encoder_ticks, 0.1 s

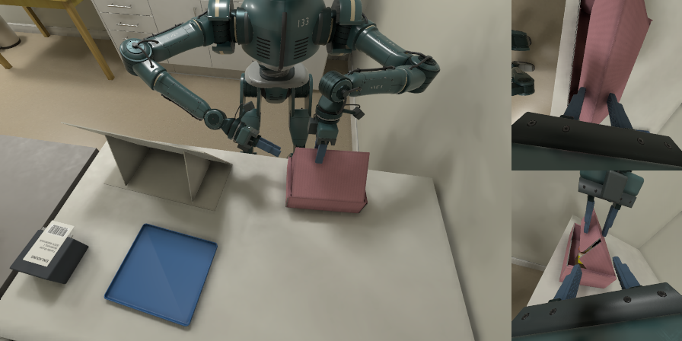R joints 96 47 -116 111 -145 -8 5, 485 -18 147, 33 90 -28, 74 -6 67, 57. L joints 89 33 -80 101 79 -93 -27, 501 109 155, 25 -2 -97, 97 -6 25, 40. Torso joints 326. Base. Camera 949 -58 738, -55 -3 -83, -3 100 -1
3144,2585,727,3309,396,1959,2104,57,3066,2420,1143,3194,2942,986,1740,40,326,0,0,2048

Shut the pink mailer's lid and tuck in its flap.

3148,2589,723,3313,398,1957,2102,26,3046,2454,1126,3284,2861,1025,1797,38,326,0,0,2048
